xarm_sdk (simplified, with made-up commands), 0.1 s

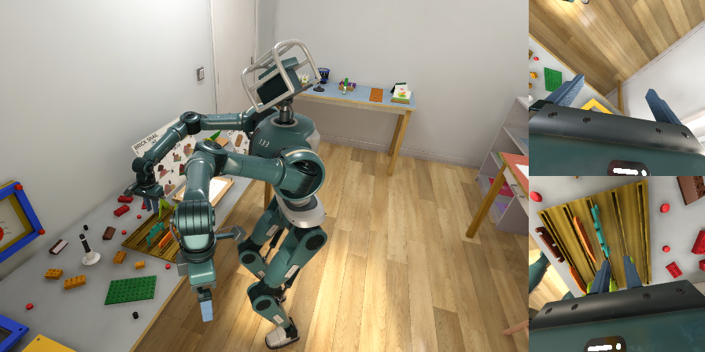R 553 -77 125, 0 0 -100, 81 -58 0, 24. L 390 545 364, 0 0 -100, 0 100 0, 110. Base. Camera 391 971 932, -24 -80 -55, -96 27 3
right.set_servo_cartesian([553.5, -77.4, 124.8, 179.8, 0.0, 54.6])
right.set_gripper_position(185)
left.set_servo_cartesian([389.9, 545.4, 363.6, 180.0, 0.0, 180.0])
left.set_gripper_position(850)
base.move(0.0, 0.0, 0.0)

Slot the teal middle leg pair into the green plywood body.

right.set_servo_cartesian([553.6, -53.2, 114.8, 179.7, 0.0, 54.6])
left.set_servo_cartesian([389.9, 545.6, 363.5, 180.0, 0.0, 180.0])
